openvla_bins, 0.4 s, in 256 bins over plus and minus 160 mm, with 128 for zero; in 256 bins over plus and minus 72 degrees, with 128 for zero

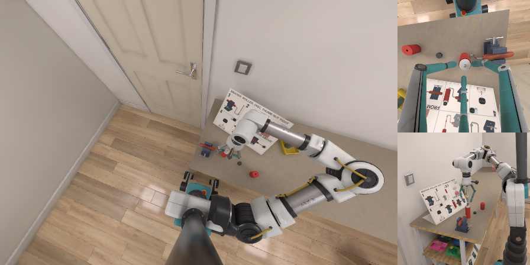R 178 105 790, 0 36 93, -55 -78 31, 41, tips 0 -27 198, 24 14 199, -23 14 199. Base. Camera 944, 0 -36 -93

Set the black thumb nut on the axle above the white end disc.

167 156 147 128 130 132 65 128 128 128 129 128 129 127 129 129 128 128 128
